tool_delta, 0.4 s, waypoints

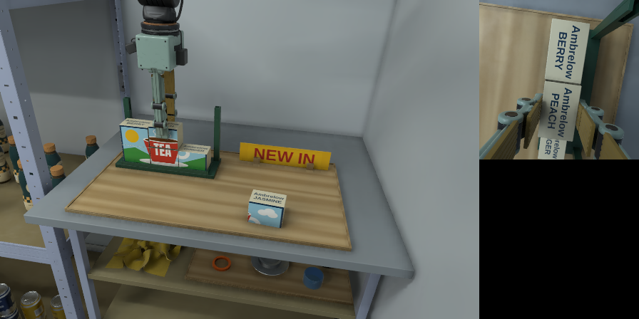R -181 379 866, 0 100 -1, 15 1 99, 49. Camera 520, 2 48 88, 100 -5 0

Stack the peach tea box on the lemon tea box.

R501500504500500500499
